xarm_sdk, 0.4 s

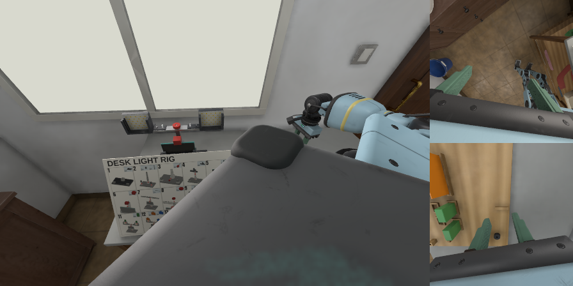R 131 -726 942, 0 0 -100, 85 -53 0, 42. L 347 479 1215, 0 0 -100, 0 -100 0, 110. Base. Head -49 43. Camera 76 -62 1441, 48 -55 -68, -75 -66 0
right.set_servo_cartesian([131.0, -726.5, 942.0, 179.9, -0.2, 57.7])
right.set_gripper_position(322)
left.set_servo_cartesian([346.8, 478.5, 1215.5, -179.9, -0.2, 0.1])
left.set_gripper_position(850)
base.move(0.0, 0.0, 0.0)
head.move(-48.7, 43.0)

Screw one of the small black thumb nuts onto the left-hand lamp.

right.set_servo_cartesian([63.4, -780.6, 892.2, 180.3, 0.1, 60.2])
left.set_servo_cartesian([347.0, 478.5, 1215.0, -179.9, -0.1, 0.1])
